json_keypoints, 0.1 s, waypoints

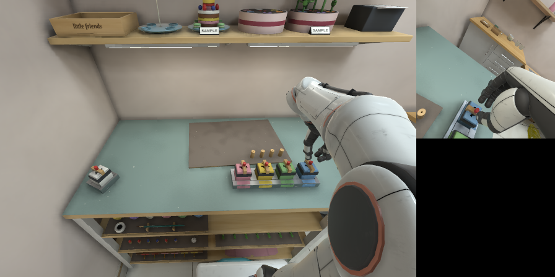R 462 -263 140, 0 -1 -100, 0 -100 1, 18, tips 21 47 177, 33 87 179, 9 86 178, -15 59 91, -31 56 83. Base. Camera 25 153 621, 75 -3 -66, -3 -100 0
{"arm": {"points": [462.8, -262.3, 260.4, 462.5, -244.0, 140.2, 462.5, -282.4, 140.5], "thumb": [21.3, 46.7, 176.6], "index": [33.5, 86.8, 178.6], "middle": [9.4, 86.2, 178.3], "ring": [-14.7, 59.5, 91.3], "little": [-30.6, 56.4, 83.2]}, "base": [0.0, 0.0, 0.000]}

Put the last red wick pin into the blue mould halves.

{"arm": {"points": [427.2, -262.2, 322.6, 426.9, -229.0, 202.4, 426.7, -297.1, 202.9], "thumb": [21.3, 31.0, 176.6], "index": [33.5, 101.8, 178.4], "middle": [9.4, 102.0, 178.3], "ring": [-14.7, 58.1, 92.8], "little": [-29.9, 55.9, 83.7]}, "base": [-0.2, 0.1, 0.000]}
